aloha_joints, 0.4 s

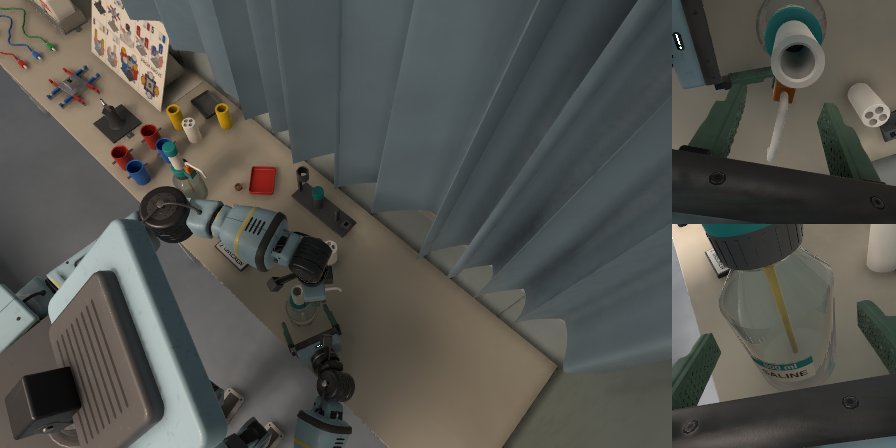R joints 5 18 -14 110 -109 52 -57, 401 -83 74, 45 83 -34, 88 -48 -1, 110. L joints 101 -3 -91 73 92 -89 31, 444 -85 230, -1 0 -100, 71 70 0, 58. Torso joints 511. Base. Camera 219 -314 1282, 34 25 -91, 61 -79 1
[1.761, -0.048, -1.595, 1.279, 1.612, -1.556, 0.533, 0.53, 0.086, 0.320, -0.247, 1.928, -1.905, 0.902, -0.992, 1.00, 0.511, 0.000, 0.000, 0.000]

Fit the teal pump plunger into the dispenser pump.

[1.919, -0.083, -1.585, 1.224, 1.672, -1.725, 0.240, 0.53, -0.025, 0.515, -0.098, 2.063, -1.778, 1.007, -0.978, 1.00, 0.510, 0.000, 0.000, 0.000]
